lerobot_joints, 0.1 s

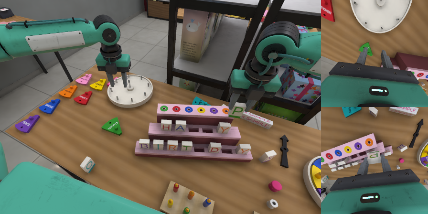R joints 102 35 -92 112 -83 90 -110, 523 -109 1027, 7 0 -100, 11 -99 1, 37. L joints 106 60 -105 108 96 -87 61, 550 337 985, 0 2 -100, 25 -97 -2, 42. Torso joints 601. Base. Camera 130 25 1390, 64 21 -74, 31 -95 0
{"right_j1.pos": 101.6, "right_j2.pos": 35.3, "right_j3.pos": -92.0, "right_j4.pos": 112.2, "right_j5.pos": -83.3, "right_j6.pos": 89.8, "right_j7.pos": -109.8, "right_grip.pos": 33, "left_j1.pos": 105.9, "left_j2.pos": 60.5, "left_j3.pos": -104.8, "left_j4.pos": 108.3, "left_j5.pos": 96.4, "left_j6.pos": -87.3, "left_j7.pos": 61.3, "left_grip.pos": 38, "t1.pos": 600.6, "forward.pos": 0.0, "left.pos": 0.0, "turn_left.pos": 0.0}

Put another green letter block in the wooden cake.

{"right_j1.pos": 100.1, "right_j2.pos": 29.8, "right_j3.pos": -91.7, "right_j4.pos": 112.6, "right_j5.pos": -84.3, "right_j6.pos": 88.7, "right_j7.pos": -109.7, "right_grip.pos": 25, "left_j1.pos": 105.9, "left_j2.pos": 60.5, "left_j3.pos": -104.8, "left_j4.pos": 108.3, "left_j5.pos": 96.4, "left_j6.pos": -87.3, "left_j7.pos": 61.3, "left_grip.pos": 38, "t1.pos": 600.6, "forward.pos": 0.1, "left.pos": 0.1, "turn_left.pos": 0.0}
